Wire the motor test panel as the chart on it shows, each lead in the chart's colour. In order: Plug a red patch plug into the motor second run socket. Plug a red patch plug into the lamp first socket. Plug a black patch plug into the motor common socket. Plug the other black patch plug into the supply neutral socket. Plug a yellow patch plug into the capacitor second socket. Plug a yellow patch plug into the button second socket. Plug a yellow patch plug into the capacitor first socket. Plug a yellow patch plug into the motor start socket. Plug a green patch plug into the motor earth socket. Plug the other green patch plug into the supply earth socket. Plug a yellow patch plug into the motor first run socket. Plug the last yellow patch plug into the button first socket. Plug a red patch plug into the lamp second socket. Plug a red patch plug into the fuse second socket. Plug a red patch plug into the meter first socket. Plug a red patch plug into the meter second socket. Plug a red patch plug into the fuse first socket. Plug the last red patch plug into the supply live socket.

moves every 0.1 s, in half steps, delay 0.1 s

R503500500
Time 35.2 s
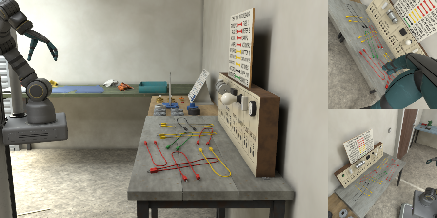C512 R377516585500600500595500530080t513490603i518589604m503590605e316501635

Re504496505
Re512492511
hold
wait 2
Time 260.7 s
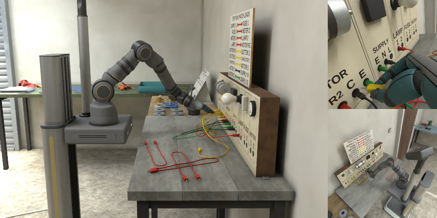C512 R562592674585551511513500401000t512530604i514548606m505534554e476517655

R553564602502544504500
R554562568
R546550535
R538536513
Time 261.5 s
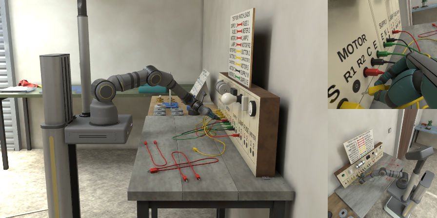C512 R573604687585553495494500400000t506531603i515547605m505534554e484544669

hold
hold
hold
hold
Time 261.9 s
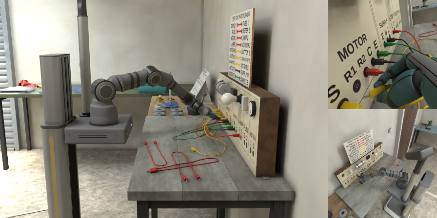C512 R573604687585553495494500400000t501532602i515543604m505534554e484544669

hold
hold
hold
hold
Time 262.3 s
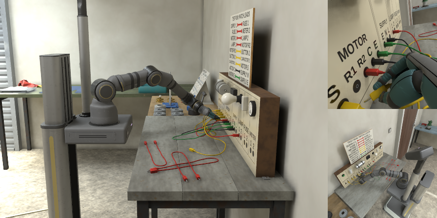C512 R573604687585553495494500400000t497535600i516536601m504534555e484544669

hold
hold
hold
hold
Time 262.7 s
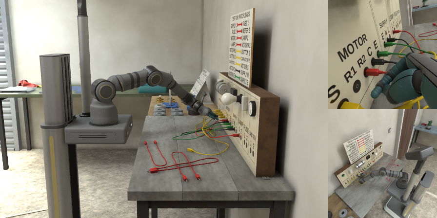C512 R573604687585553495494500400000t510548596i518522591m505536554e484544669

hold
hold
Rm500498499
hold
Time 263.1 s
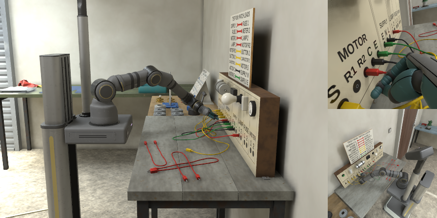C512 R573604687585553495494500400000t511550595i519521591m504536555e484544669

hold
hold
hold
hold
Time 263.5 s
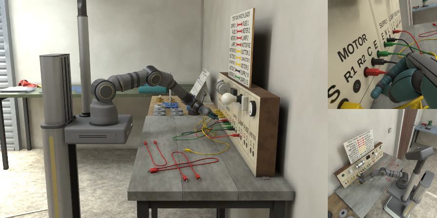C512 R573604687585553495494500400000t511550595i519521591m504536555e484544669

hold
hold
hold
hold
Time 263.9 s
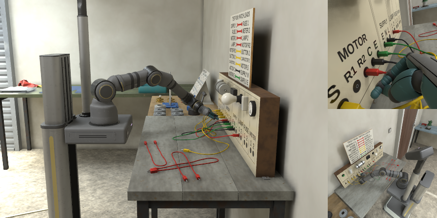C512 R573604687585553495494500400000t511550595i519521591m504536555e484544669

hold
hold
hold
hold
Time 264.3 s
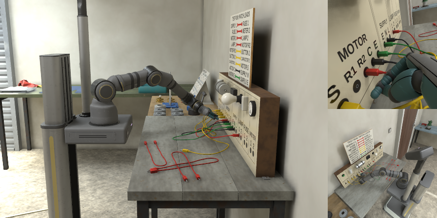C512 R573604687585553495494500400000t511550595i519521591m504536555e484544669

hold
hold
hold
hold
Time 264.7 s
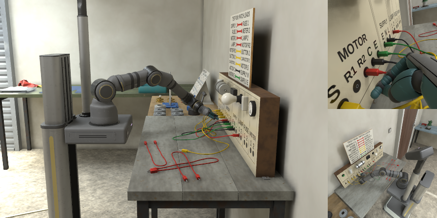C512 R573604687585553495494500400000t511550595i519521591m504536555e484544669

hold
hold
hold
hold
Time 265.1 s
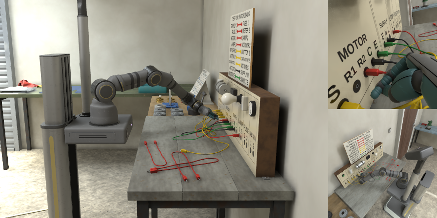C512 R573604687585553495494500400000t511550595i519521591m504536555e484544669

R496480495499496502500t503494504i498510507m500502505
R493460490499488502500t497471508i494539515m500501507
R481442476499468504500t501464508i495543514
R468438459500450507500t503467506i497539509m501500504
R455448446499434512500
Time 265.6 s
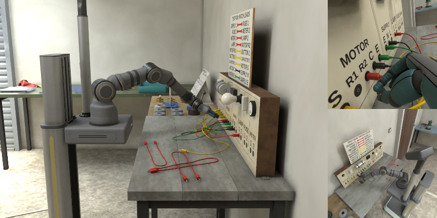C512 R572599686584554501502500400010t509524603i514556605m504537561e482532663

R448462439496426515500i500508500
R447476438495422516500
R446486439494420515500i499500500
R447492440491420516500
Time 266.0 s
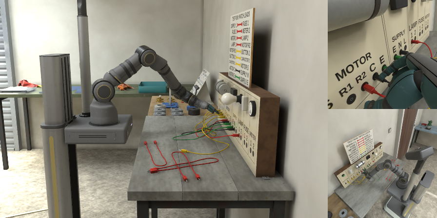C512 R565592679575558531538499408029t512511604i514569606m505537563e473512650

R446496442491420516500t501500500i499499499
R448496443489420514500
R446498442489420514500
R441498436489420512500
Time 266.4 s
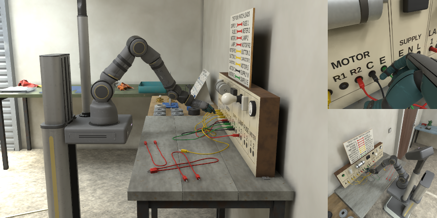C512 R557591672553564555572499431029t512511604i512568605m505537563e465504638

R436498432487424510500
R436498432490442507500
R443498440493464502500
R461498458
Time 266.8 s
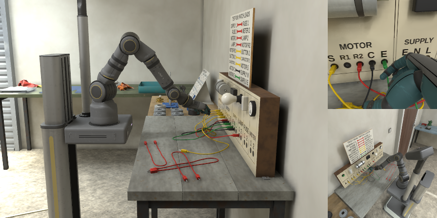C512 R547592662528570565592501460029t513511604i512568605m505537563e459502621

hold
hold
R498500499500498500500
R500500500
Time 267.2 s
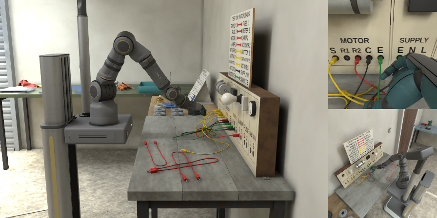C512 R543592658525571566594500465029t513511604i512568605m505537563e456502618

hold
hold
R501480488
R502462474
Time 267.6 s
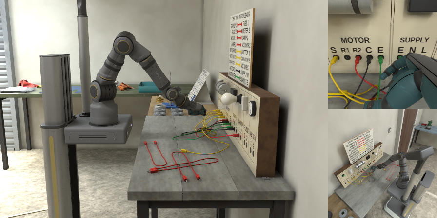C512 R543591658525571566594500465029t513511604i512568605m505537563e456502618

R500450440499498502500
R501452406495496504500
R501464376489492504500
R504472355485490504500e419616314
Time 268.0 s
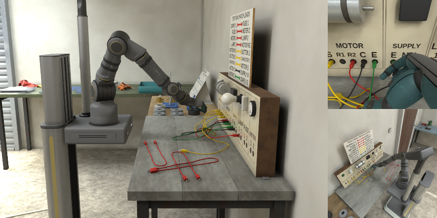C512 R543585648521573565595502467029t513511604i512568605m505537563e448504606

R506478342480488503500
R505482336478486503500
R503490340478486503500
R501498343479486504500
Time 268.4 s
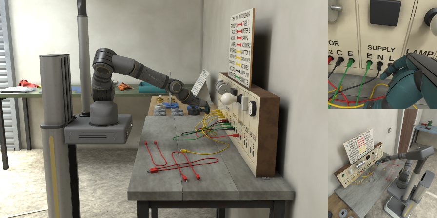C512 R543583625516580558596500473029t513511604i512568605m505537563e438525582

R500502347482488504500
R500506347486490505500e484586465
R500508347
R500508347
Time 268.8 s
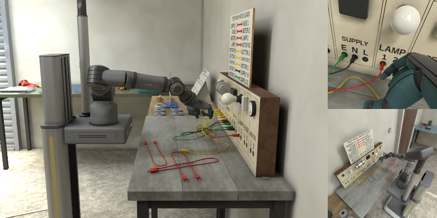C512 R543583602512584553598500479029t513511604i512568605m505537563e434538576

R499510349497498500500
R499512354
R499516374
R500520400e522538497
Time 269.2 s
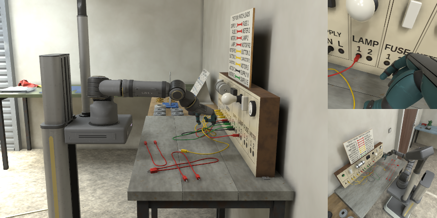C512 R543585580511585552598500480029t513511604i512568605m505537563e435547574

R500516437e517530498
R501510466e511522498
Re506508499
R501502496500500500500
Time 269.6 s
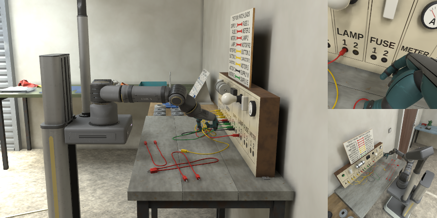C512 R543587572511585552598500480029t513511604i512568605m505537563e437550574

hold
hold
B500501500
B500507500
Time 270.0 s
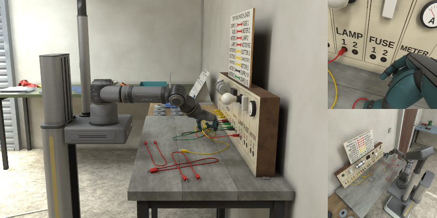C512 R543587572511585552598500480029t513511604i512568605m505537563e437550574

B500517500
B500531500
B499543500
B499554500
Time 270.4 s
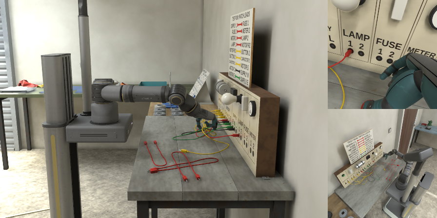C512 R543587579511585552598500480029t513511604i512568605m505537563e437550580

B499562500
B500567499
B500570499
B499570499
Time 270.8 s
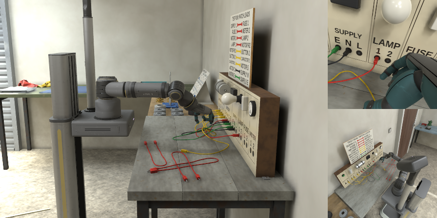C512 R543587608511585552598500480029t513511604i512568605m505537563e437550611

B499567500
B499561500
B500552500
B500542500
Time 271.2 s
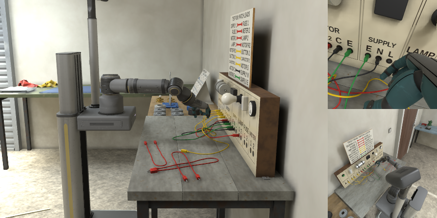C512 R543587633511585552598500480029t513511604i512568605m505537563e438550635

B500530500
B499517500
hold
hold
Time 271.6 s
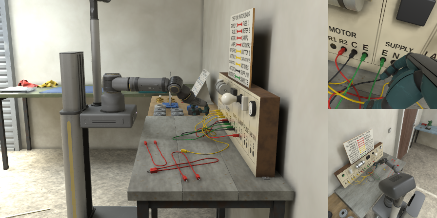C512 R543587642511585552598500480029t513511604i512568605m505537563e437550644

hold
hold
hold
R502490504
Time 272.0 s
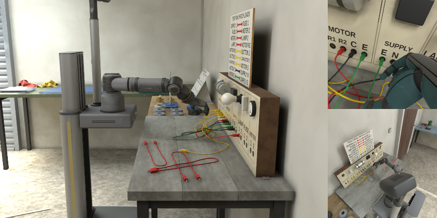C512 R543587641511585552598500480029t513511604i512568605m505537563e437550644

R503488510
R504516521
R506552529
R506574532
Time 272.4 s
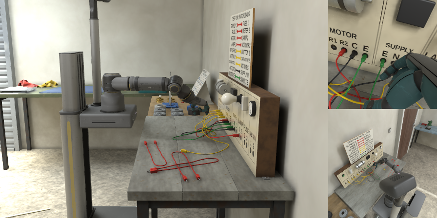C512 R544588643511585552598500480029t513511604i512568605m505537563e437550644

R506574529
R504552521
R502532514
hold
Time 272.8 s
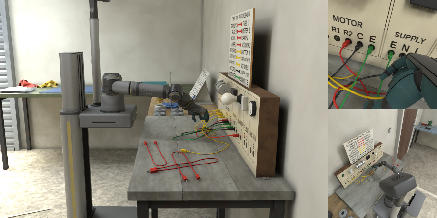C512 R544598647511585552598500480029t513511604i512568605m505537563e437553643

hold
hold
hold
R502504507t500503500i500497500
R505510514t500509500i500491500
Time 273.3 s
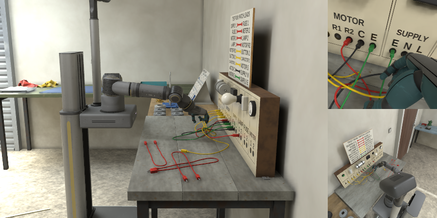C512 R544598647511585552598500480028t513511604i512567605m505537563e437554643

R506518522t500512500i500488500
R507524528t500504500i500497500e503512500
R507528530t501513497i502487497m500500498
R507532528t500502500i500497500m500499500
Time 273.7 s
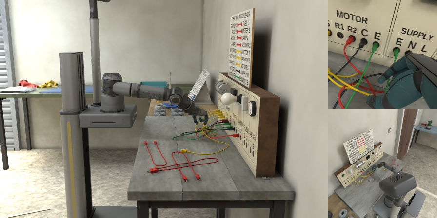C512 R545601651511585552598500480013t513521604i513557605m505537562e437555643

R507534528t500502501
R505538524t501507498i501493498m500500499
R504536518t500500501i500501500m500501500
R502532514t500498500
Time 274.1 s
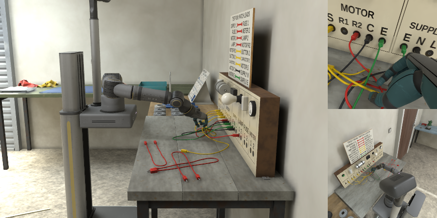C512 R546606654511585552598500480004t514527603i514551604m505536561e438556643

R501524508t499496501i499505502m500500501
hold
hold
R502502501
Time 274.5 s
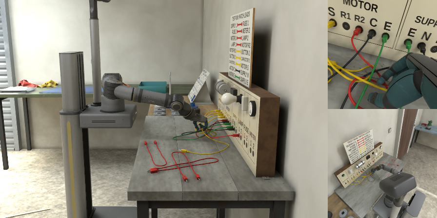C512 R546610655511585552598500480010t513523604i513556606m505537562e438557643

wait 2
Rt500505500i500494500
hold
Rt500505500i501494500
Rt500504500i501494500
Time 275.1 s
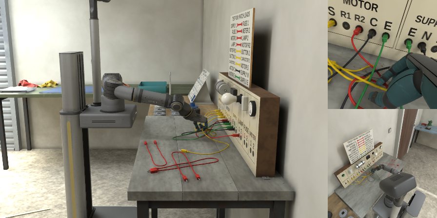C512 R546610655511585552598500480004t513527604i513551606m505537562e439557643

Rt500504500i501494500
Rt500504500i501493499
Rt500504500i501493499
Rt500505500i501494498
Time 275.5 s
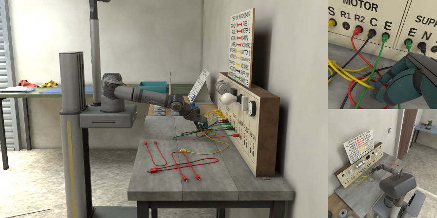C512 R546610655511585552598500480000t513531605i514545606m505537562e439557643

Rt500506500i501494498
Rt500505499
Rt501512496i502488496m500500498
Rt502520492i503483492m500500497
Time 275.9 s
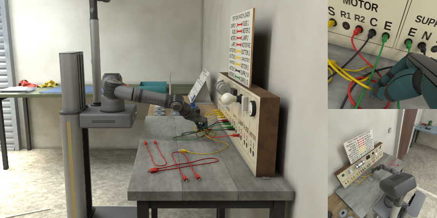C512 R546610655511585552598500480000t513531606i515542605m505537562e439557643

Rt502523491i503482491
Rm500500497
hold
Rm500500497
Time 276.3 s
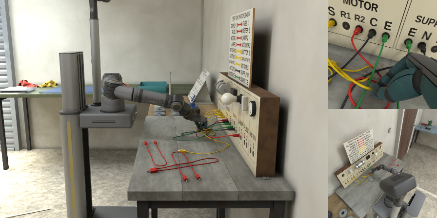C512 R546610655511585552598500480000t512532605i515540604m505537557e439557643

Rt502521492
Rm500500497
hold
R500492500m500500498
R497480500m500501498
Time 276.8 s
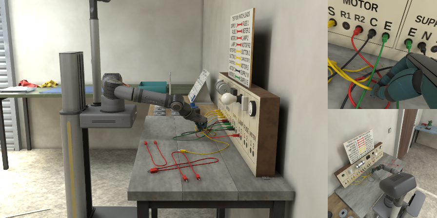C512 R546610655511585552598500480000t512532605i514540604m505537555e438557643

R492464501
R480450503
R466442505
R452442507e450466497
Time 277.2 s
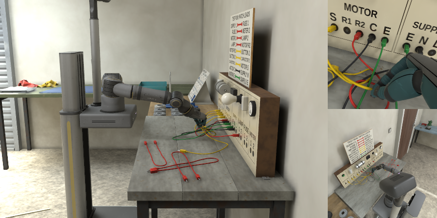C512 R544604655511585552598500479000t512532605i514540604m505538553e436553643

R441450508e437474498
R433458510
R426468512
R422478511
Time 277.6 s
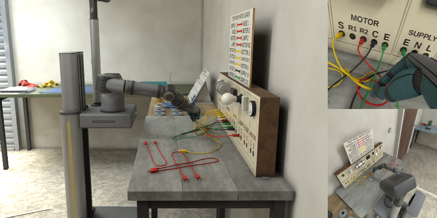C512 R535597657511585552598500479000t512532605i514540604m505538553e426549643

R419486512
R419494512
R419500512
R419506512e421508518
